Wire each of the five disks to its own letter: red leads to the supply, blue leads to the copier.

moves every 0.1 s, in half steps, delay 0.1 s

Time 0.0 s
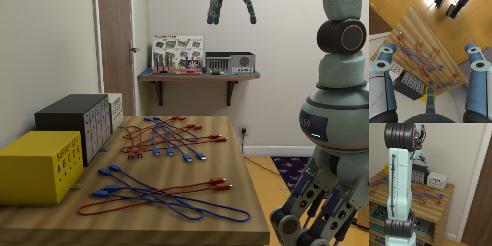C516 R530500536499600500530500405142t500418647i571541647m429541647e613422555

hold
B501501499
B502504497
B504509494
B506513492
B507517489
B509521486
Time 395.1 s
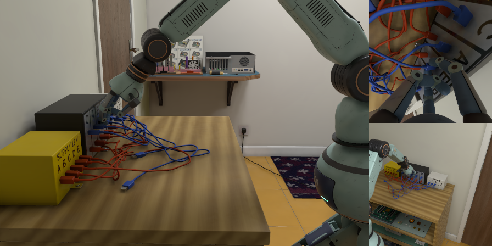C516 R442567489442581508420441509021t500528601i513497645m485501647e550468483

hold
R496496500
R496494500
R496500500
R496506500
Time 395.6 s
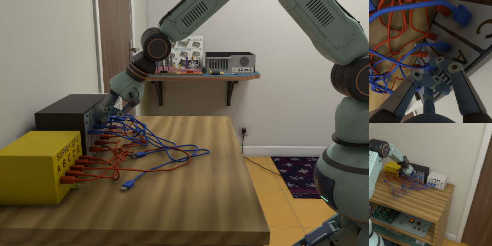C516 R442566489442581508420441509021t500528601i513497645m485501647e550468483

R496502500
R496494500
R496498500
R496506500
R496504500
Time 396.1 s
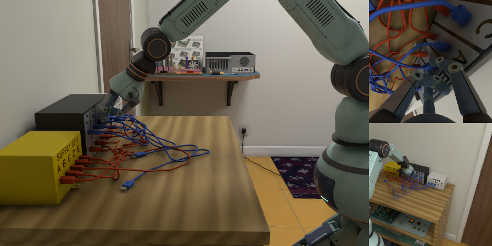C516 R442567489442581508420441509021t500528601i513497645m485501647e550468483

R496500500
R499500502
R502500501
R504502500
R506502500
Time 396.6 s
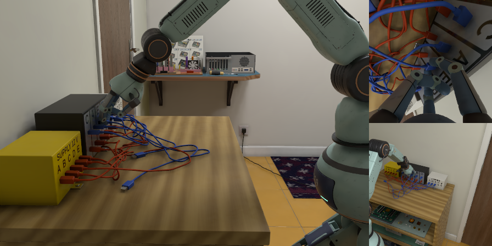C516 R442567489442581508420441509021t500528601i513498646m486501647e550468483

hold
hold
R502500501
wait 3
Ri509505500m492505500
Rt500500501i508505499m492505499
Ri508505499m492504499
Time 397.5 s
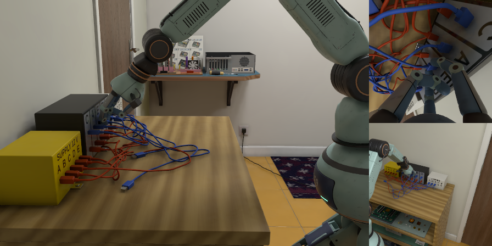C516 R443567489442581508420441509023t500528601i514501647m485504648e550467483

Ri506505500m496503500
Ri500504501m501502500
Ri497504501m503502500
hold
hold
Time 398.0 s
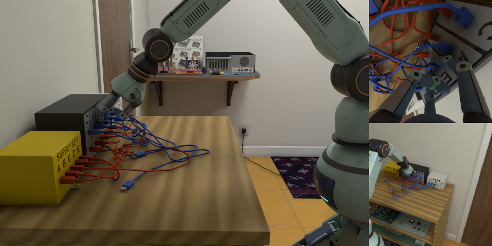C516 R443567489442581508420441509033t500528602i521509647m480510647e550467483

Ri499501500
Rm501500500
hold
hold
R504486500
R511472498501498498500
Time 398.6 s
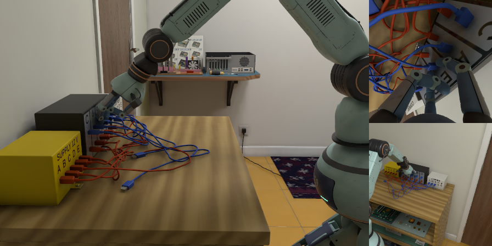C516 R443567489442581508420441509031t500528602i519510647m482510647e550467483

R521468495501490492500
R528472489502480484500
R534484485504468474500
R540492479503456465500
R542500475502450460500
